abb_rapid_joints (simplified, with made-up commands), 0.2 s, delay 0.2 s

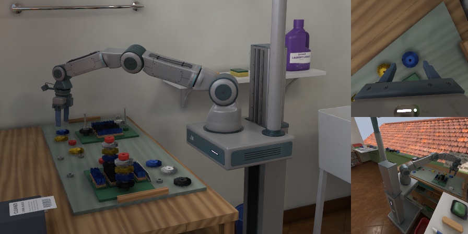R joints 33 67 -17 42 17 67 -12, 632 -454 951, 8 -6 -99, -54 -84 1, 73. Torso joints 575. Base. Camera 896 1451 1465, -38 -89 -26, -92 40 -2
MoveAbsJ [32.7,66.7,-16.8,42.1,16.9,66.8,-11.9], v10, fine, tool0;
g_MoveTo 72.7;
Set_torso [575.3];
Set_base [0.0,0.0,0.0];

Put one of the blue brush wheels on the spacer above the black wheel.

MoveAbsJ [33.0,68.7,-16.5,41.8,17.0,65.1,-12.1], v50, fine, tool0;
